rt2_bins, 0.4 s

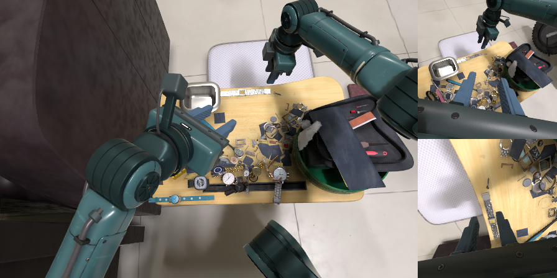R 489 -509 97, 12 12 -99, -70 71 1, 30. L 419 -238 332, 10 -73 -67, -99 -13 0, 40. Camera 274 -127 729, 31 -17 -94, -71 -70 -10

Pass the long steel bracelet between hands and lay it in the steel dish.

0 128 128 124 128 128 128 184 128 128 124 128 128 128 163
